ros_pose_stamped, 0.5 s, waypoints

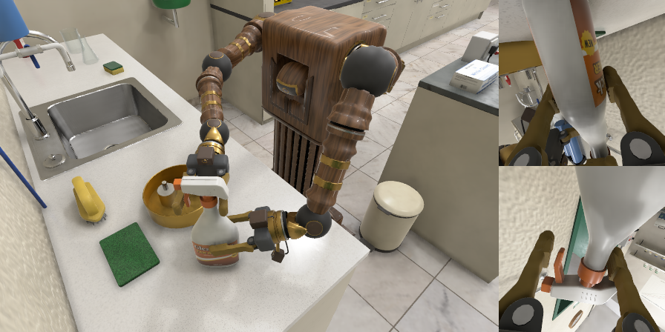R 648 278 203, 65 75 -10, -76 65 0, 74. L 625 289 92, 74 -61 -29, 64 77 0, 55. Camera 784 621 636, -44 -59 -68, -79 61 -2
right_pose: {position: {x: 0.6483, y: 0.2781, z: 0.2026}, orientation: {x: -0.308, y: 0.676, z: 0.279, w: 0.609}}
right_gripper: {position: 0.0735}
left_pose: {position: {x: 0.6246, y: 0.2892, z: 0.0924}, orientation: {x: 0.272, y: 0.756, z: -0.201, w: 0.560}}
left_gripper: {position: 0.0552}

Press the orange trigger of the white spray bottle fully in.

right_pose: {position: {x: 0.6429, y: 0.2832, z: 0.2020}, orientation: {x: -0.308, y: 0.676, z: 0.280, w: 0.608}}
right_gripper: {position: 0.0403}
left_pose: {position: {x: 0.6246, y: 0.2889, z: 0.0923}, orientation: {x: 0.273, y: 0.755, z: -0.201, w: 0.561}}
left_gripper: {position: 0.0474}
